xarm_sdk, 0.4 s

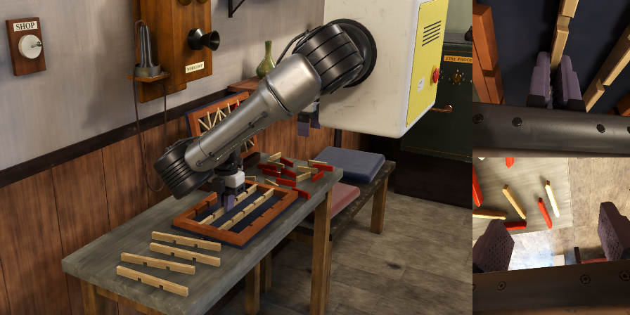R 371 -470 133, 0 0 -100, 0 -100 0, 94. L 410 7 27, 0 0 -100, -100 -1 0, 8. Camera -315 1119 668, 49 -80 -35, -85 -53 -1
right.set_servo_cartesian([370.9, -469.9, 132.8, 179.9, 0.0, 0.0])
right.set_gripper_position(850)
left.set_servo_cartesian([409.8, 7.1, 27.5, 179.9, -0.1, -89.6])
left.set_gripper_position(72)

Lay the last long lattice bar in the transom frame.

right.set_servo_cartesian([370.5, -469.7, 133.1, 179.9, 0.0, 0.0])
left.set_servo_cartesian([409.8, 7.0, 26.4, 180.0, 0.0, -89.6])
left.set_gripper_position(289)
